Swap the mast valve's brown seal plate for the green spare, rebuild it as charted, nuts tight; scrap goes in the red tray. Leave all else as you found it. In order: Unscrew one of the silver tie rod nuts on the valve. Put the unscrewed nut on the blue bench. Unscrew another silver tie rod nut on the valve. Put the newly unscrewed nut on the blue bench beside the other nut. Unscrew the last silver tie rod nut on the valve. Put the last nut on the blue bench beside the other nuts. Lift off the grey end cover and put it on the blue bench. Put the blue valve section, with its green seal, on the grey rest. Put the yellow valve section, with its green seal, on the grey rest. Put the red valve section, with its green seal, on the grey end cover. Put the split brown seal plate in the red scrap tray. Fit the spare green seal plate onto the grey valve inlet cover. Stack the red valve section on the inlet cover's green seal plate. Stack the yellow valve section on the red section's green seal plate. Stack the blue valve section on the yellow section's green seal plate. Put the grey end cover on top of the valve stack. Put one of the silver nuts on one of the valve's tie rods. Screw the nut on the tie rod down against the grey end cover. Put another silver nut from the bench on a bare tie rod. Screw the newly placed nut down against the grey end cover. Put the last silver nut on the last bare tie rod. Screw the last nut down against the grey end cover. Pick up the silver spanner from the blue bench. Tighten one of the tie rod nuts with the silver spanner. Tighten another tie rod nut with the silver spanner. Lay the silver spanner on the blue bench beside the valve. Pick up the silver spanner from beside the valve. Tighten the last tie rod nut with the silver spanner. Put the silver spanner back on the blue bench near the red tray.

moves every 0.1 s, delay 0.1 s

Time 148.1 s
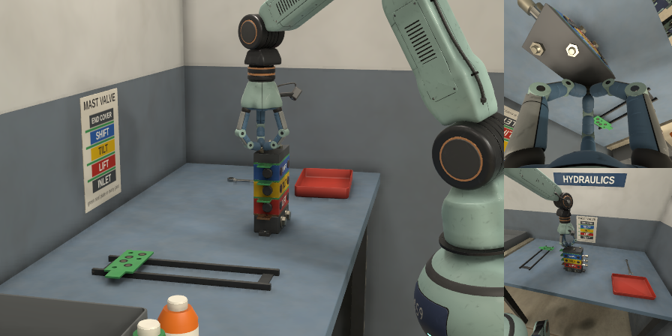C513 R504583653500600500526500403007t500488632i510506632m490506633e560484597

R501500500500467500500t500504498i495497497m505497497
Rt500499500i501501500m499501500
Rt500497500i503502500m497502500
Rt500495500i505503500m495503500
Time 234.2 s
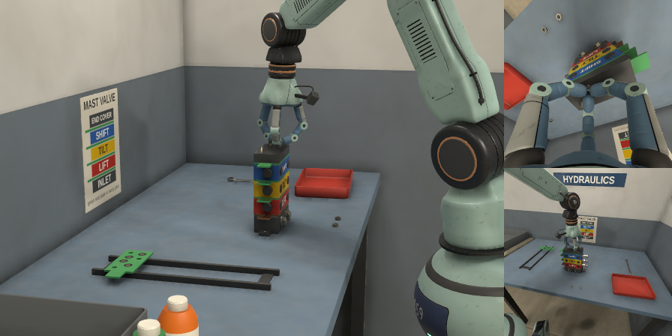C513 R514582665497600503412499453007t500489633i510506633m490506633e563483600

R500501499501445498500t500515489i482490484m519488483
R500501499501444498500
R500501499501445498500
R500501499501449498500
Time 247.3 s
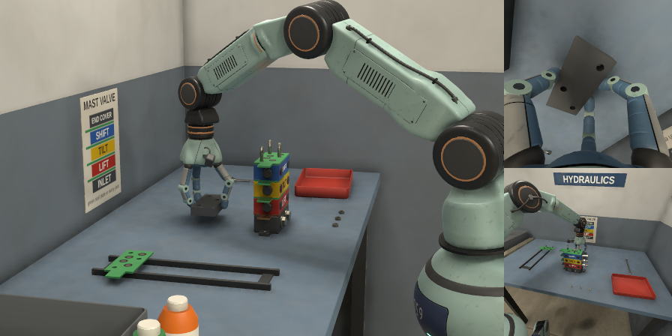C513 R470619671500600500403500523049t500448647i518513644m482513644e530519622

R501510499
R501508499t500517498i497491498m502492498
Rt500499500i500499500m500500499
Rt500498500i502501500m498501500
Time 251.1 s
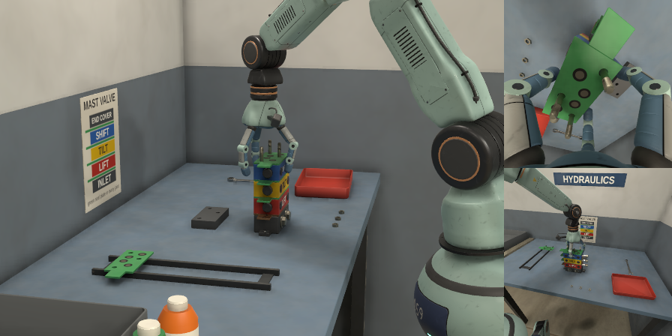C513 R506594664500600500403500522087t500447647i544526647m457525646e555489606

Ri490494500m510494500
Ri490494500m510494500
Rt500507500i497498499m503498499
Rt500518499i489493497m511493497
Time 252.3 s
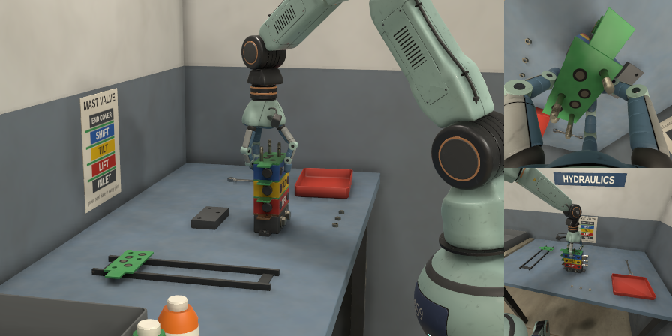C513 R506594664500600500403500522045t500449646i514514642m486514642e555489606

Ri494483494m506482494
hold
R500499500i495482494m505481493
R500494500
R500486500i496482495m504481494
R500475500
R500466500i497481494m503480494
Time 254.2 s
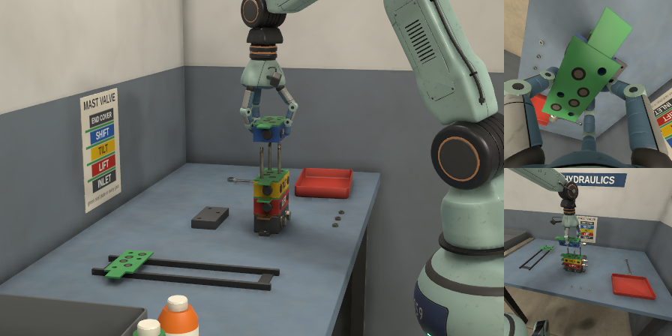C513 R504572656499600500403499523045t500447646i515513643m486513643e563483596

R493497450
R493497447i489485491m510485491
R493499446
R493502447499499499500i492484492m508484492
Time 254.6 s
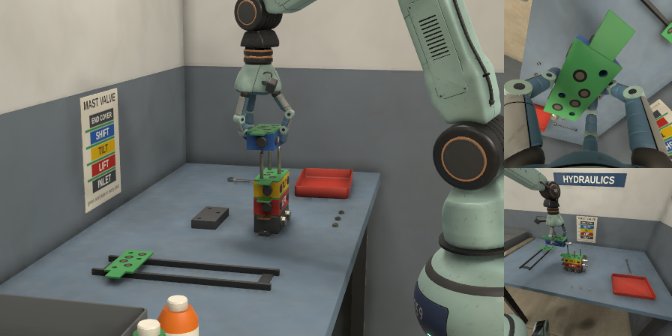C513 R502573633499600501402499522042t500448647i511514642m490514642e569479586

R493509450
R493516452
R493523453i492483492m507483492
R494527456
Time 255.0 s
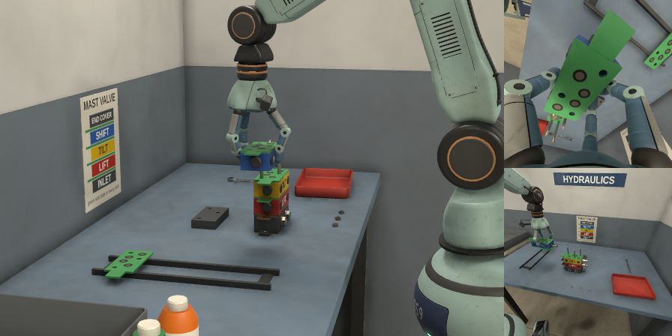C513 R499581611500600501402499521042t500448647i511514642m490514642e570479581

R494530458
R494530459499499500500i493483492
R494531458
R495531459
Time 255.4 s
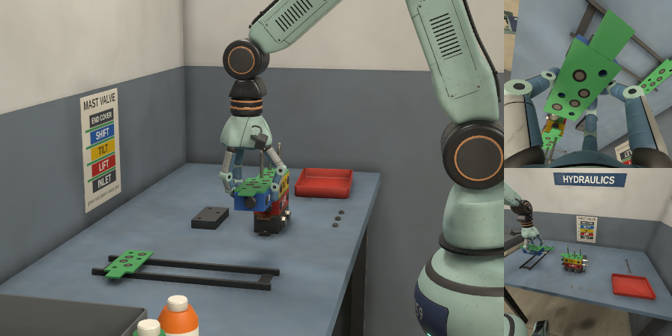C513 R496596593499600501402499520042t500448647i511514642m489514642e565481580

R495531462i494483493m506483493
R496531468
R498529480
R499527490
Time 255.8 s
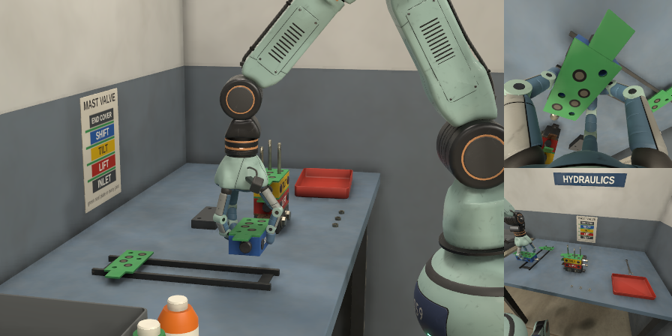C513 R495611579499600501402499520042t500448647i511514642m489514642e555485577

R500519497
R500513500i495482493m505482493
R500508501
R501509501t500522497i494490495m506490495
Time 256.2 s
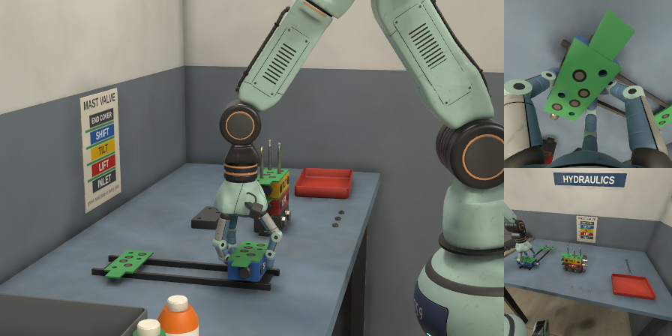C513 R495620578499600500402499520042t500448647i511513642m489513642e549489577

R501505500t500508500i499496499m501496499
R501501500t500499500i501501500m499501501
Rt500497500i503501501m497501501
Rt500496500i505502501m495502501
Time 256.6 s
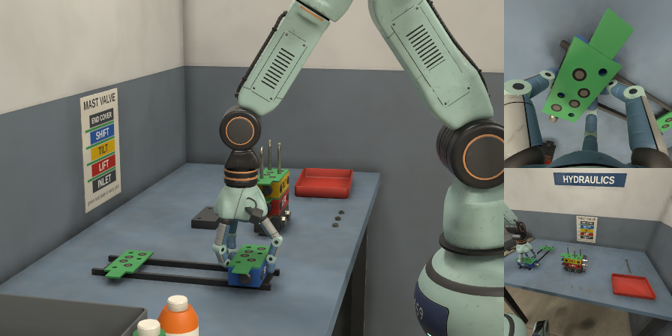C513 R495621578499600500402499520046t500445647i512515642m489515642e548489577

Rt500485499i532514503m468514503
Rt500482500i546521502m454519502
Rt500488500i534514502m466514502
Rt500499500i515505500m484506500
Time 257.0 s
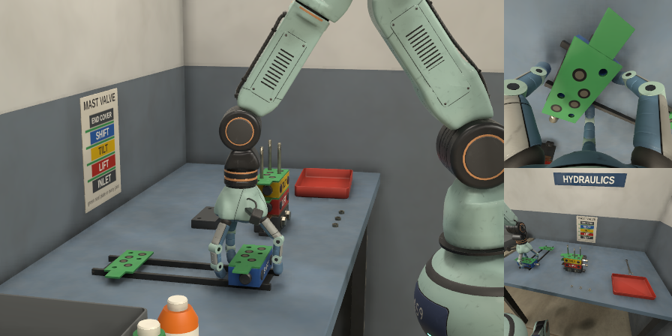C513 R495621578500600500402500520111t500428647i551532646m450531646e548489577

Rt500507500m497500500
Rt500509500
Rt500507500
hold
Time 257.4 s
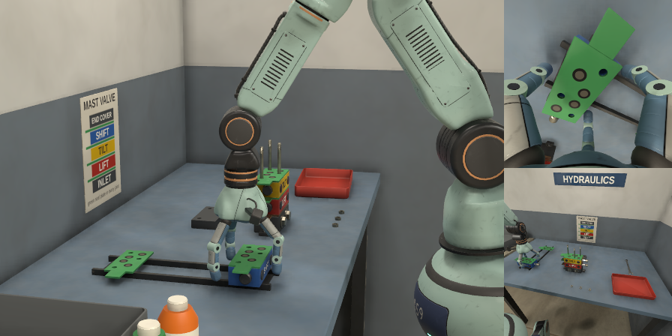C513 R495621578500600500402500520108t500437647i553531646m447531646e548489577

hold
R500490500
R500479501
R500466504
R501456508
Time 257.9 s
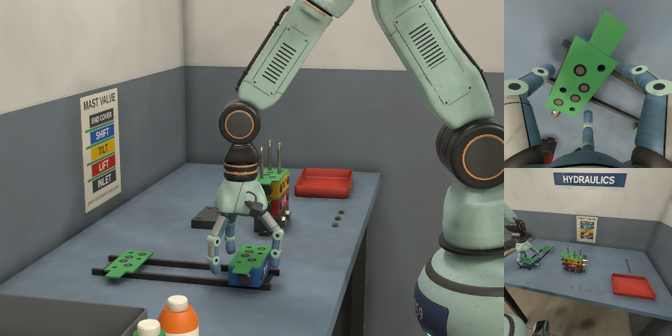C513 R495615578500600500402500520107t500438647i553531646m447531646e554486577

R502449516
R503447523
R504448529
R505451534500501499500
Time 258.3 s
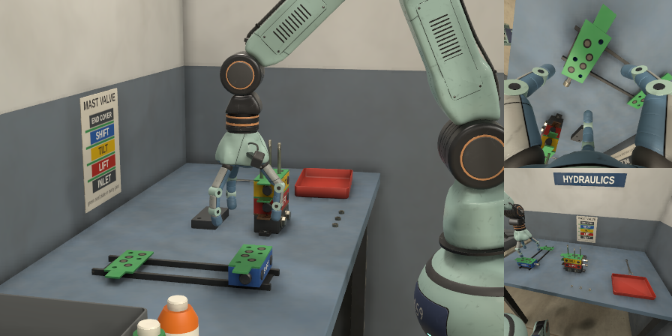C513 R496592587499600500402499520107t500438647i553531646m447531646e569479579

R506459542
R507470549
R508482557
R508492559
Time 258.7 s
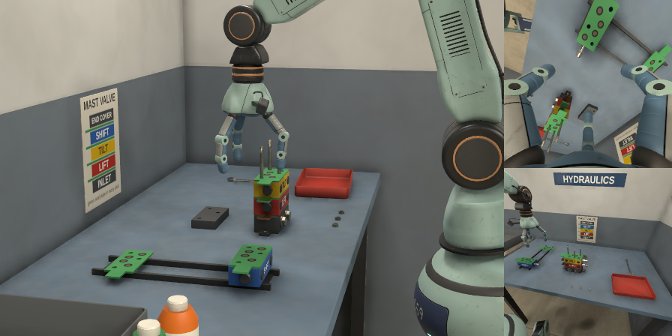C513 R498575606500600499402500521107t500438647i553531646m447531646e573478580

R508498562
R509501562501501499500
R509501561
R509501562
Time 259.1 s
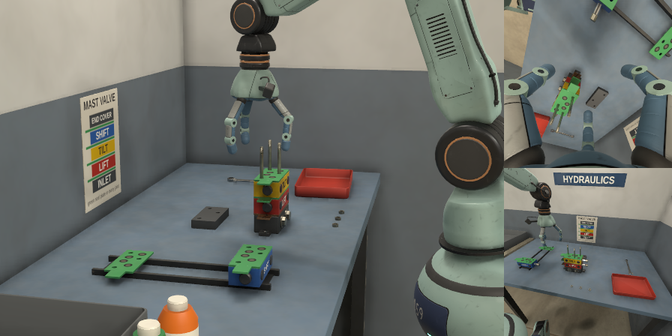C513 R502574633500600499402500522107t500438647i553531646m447531646e567480588

R509502562
R508504558
R506515544
R504528528501501500500
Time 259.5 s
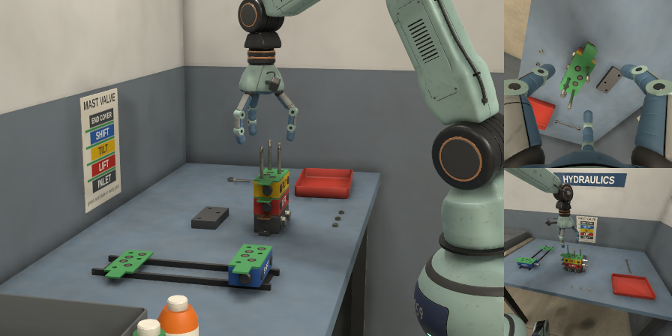C513 R505575659500600499402500522107t500438647i553531646m447531646e560485601

R502537513
R500542504
R499539500
R500533500
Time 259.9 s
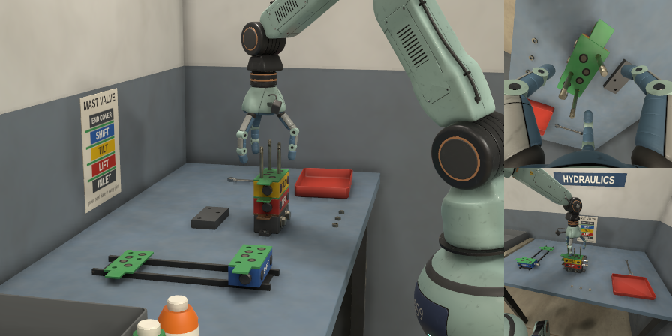C513 R506592664500600499403501523107t500438647i553531646m447531646e555489607

R500525500
R500519499t500504500i494496500m506496500
R500510500t500510500i489493500m511493500
Rt500510500i489493500m511493500
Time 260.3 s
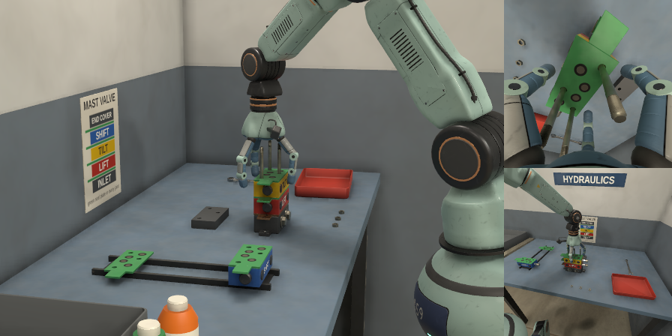C513 R505602664500600500403501522101t500440647i550529646m450529646e552492609

Rt500508500i489493500m511494500
Rt500494500i490494500m511494500
Ri490494500m510494500
Rt500499500i499499500m501500500
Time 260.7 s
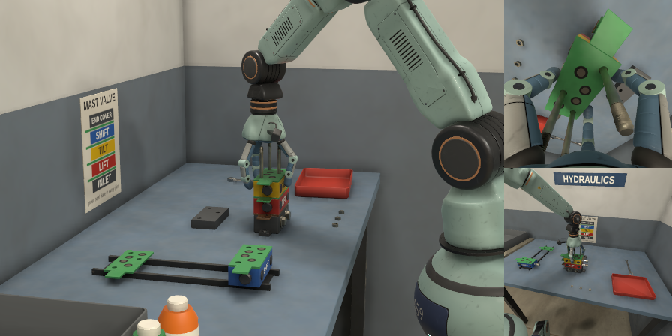C513 R506602664500600500403500523078t500444647i537521646m464521646e552492609

Rt500511500i493496499m507496499
Rt500507500i496498500m504498500
Rt500507500
Rt500504499i496498499m504498499
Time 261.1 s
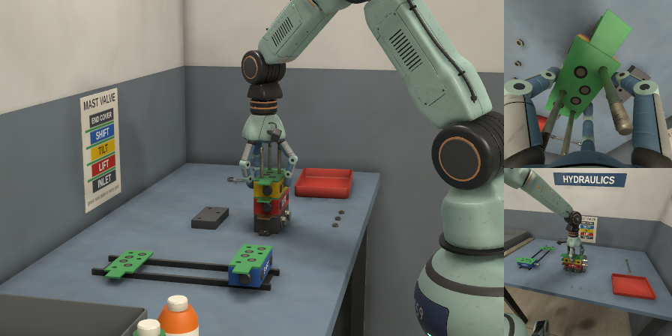C513 R506602664500600500403500523066t500447647i531518646m470518646e552492609

Rt500514498i486492495m514492495
Rt500523496i476486489m524486489
Rt500526495i478486489m522486489
Rt500530493i483485491m517485491
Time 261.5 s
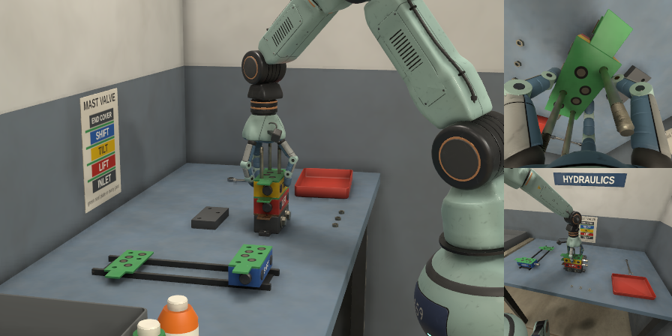C513 R506602664500600500403500523049t500449646i518515642m483515642e552492609

Rt500532493i491485495m508485495
Rt500529494i494484495m506484495
Ri495483495m505483495
hold
R500498500i496482495m505482495
R500493500
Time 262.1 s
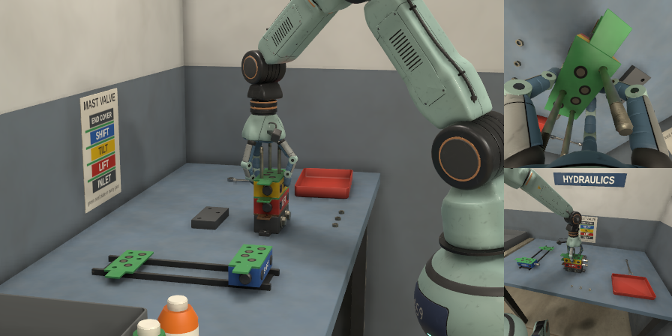C513 R506602664500600500403500523045t500449646i515514642m486514642e552492609

R500485500i497481495m504481495
R500473500
R500464499i497481494m502481494
R500456499
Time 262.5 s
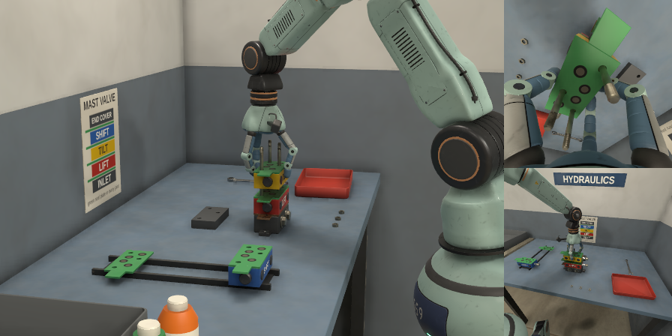C513 R505593664500600500403500523046t500448646i515513643m485514644e555489606

R500456500i498481495m501480494
R500458500
R500463500i500481495m500480494
R500467500
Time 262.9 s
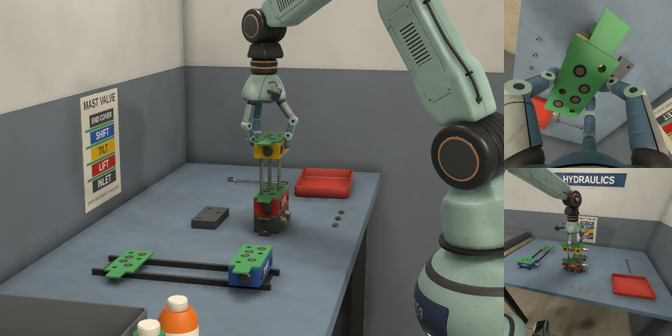C513 R505576664499600500403500523046t500447647i515513644m485513644e560486602

R501475499
R501486499
R500493500
hold
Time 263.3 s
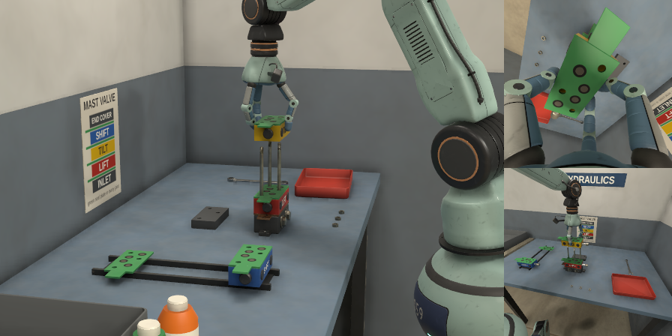C513 R505570664500600500403500522046t500447647i515513644m485513644e561485601

hold
R497496491
R492496481
R486496468i486488490m515488490
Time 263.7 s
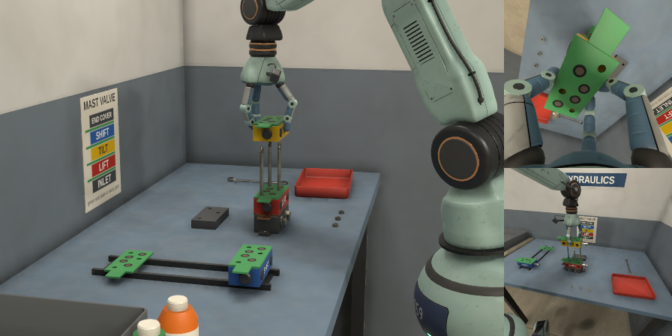C513 R504571660500600500403500522046t500447647i515513644m485513644e561484599

R482497459500499499500
R479497453
R479497452i489484491m510485491
R478499450
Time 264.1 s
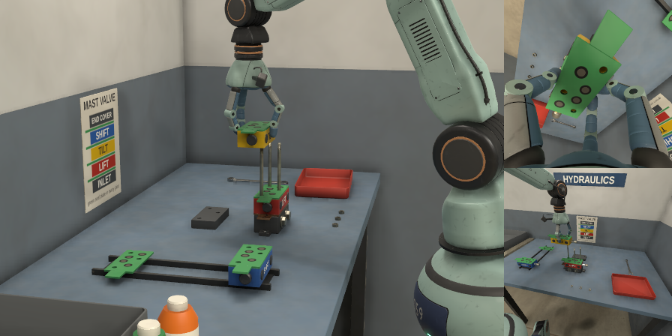C513 R495571641500600501402500522043t500449647i512515642m489515642e562482591

R478502450499499500500m508483492
R479509453
R480516455
R481523458i491483492m507483492
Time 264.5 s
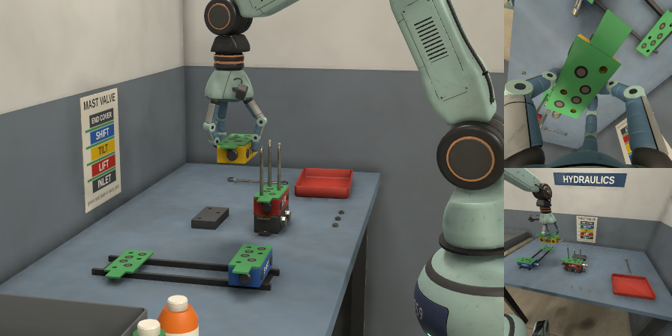C513 R486577619500600500402500521043t500449647i512515642m489515642e560483586

R482527460
R482529460
R483530461
R483530462i492483492m507483492
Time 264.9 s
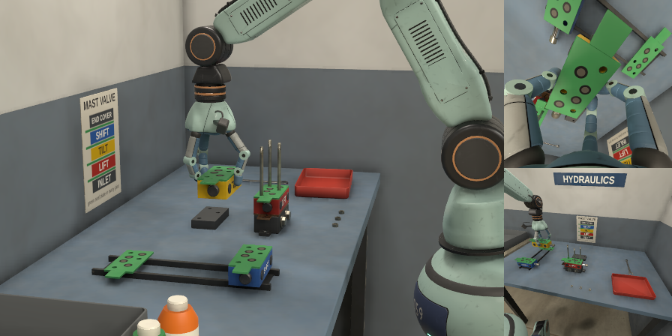C513 R478591601500600500402500521043t500449647i512515642m488515642e552486584

R483529462499499499500
R485529465
R487531469500499500500
R492529481i493483493m506482493
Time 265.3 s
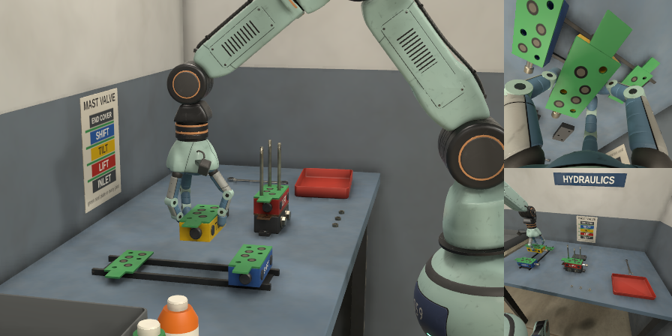C513 R471606586500600501402500520043t500449647i512515642m488515642e542493580

R496526491
R499519497
R500512500
R501508501i494482493
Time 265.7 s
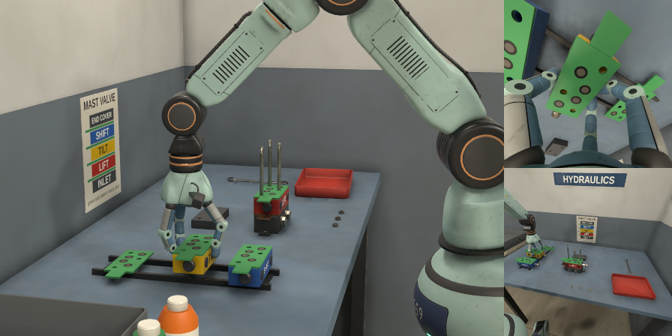C513 R470617583500600500402500520043t500449647i512515642m488514642e536498579

R501508501t500522496i493490494m507490494
R501504500t500508500i498495499m502495499
Rt500499500i501501500m499501500
R501501500t500497500i503501501m497501501
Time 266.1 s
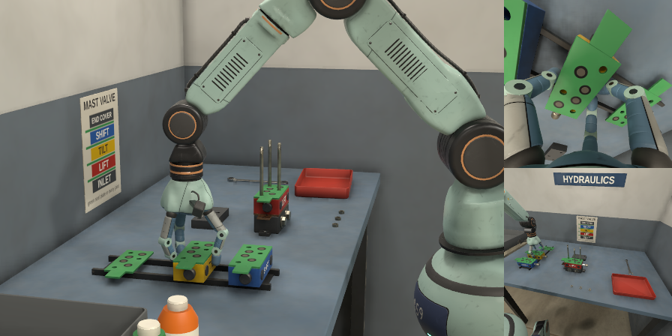C513 R470619583500600500402500520045t500447647i512516642m488515642e535499579

R501501500t500496500i505502501m495502501
Rt500483500i532514503m468514503
Rt500483500i545521501m455521501
Ri535513501m465514501
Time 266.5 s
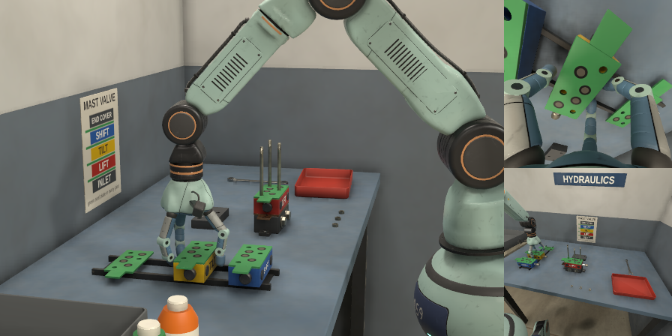C513 R471619583500600500402500520092t500432647i538527646m462527646e535499579

Rt500500499i515504500m484504500
Rt500506500m498498501
Rt500509500m501498501
hold
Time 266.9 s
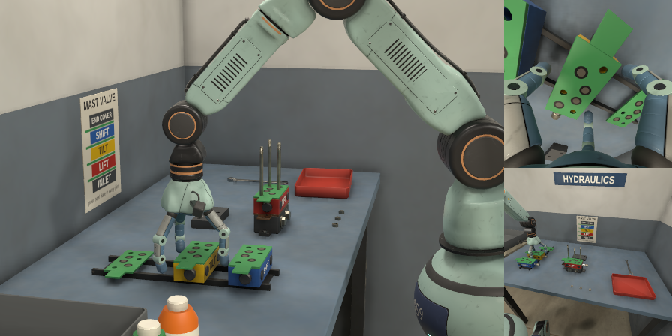C513 R471619583500600500402500520108t500437647i553531646m447531647e535499579

Ri500499500
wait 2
R500491500
R500479501
R502466504502500500500
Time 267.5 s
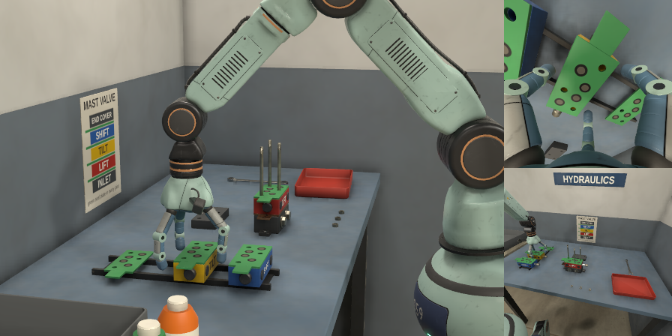C513 R471615583500600500402500520107t500438647i553531646m447531647e537497579

R505459510505500499500t500494500i506503500m494503500
R514469526513501497500t500493500
R522485543520502496500i505503500
R526494552524502496500
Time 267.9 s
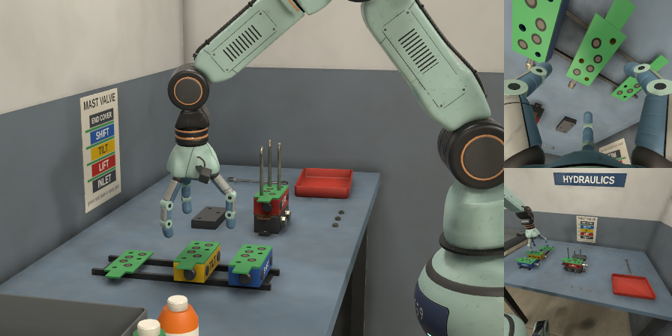C513 R476602595503598518402499521119t500432647i559533646m442534647e545491579

R527498554526501495500
R526500553527501495500
R527501554527501495500
R527502554526501495500
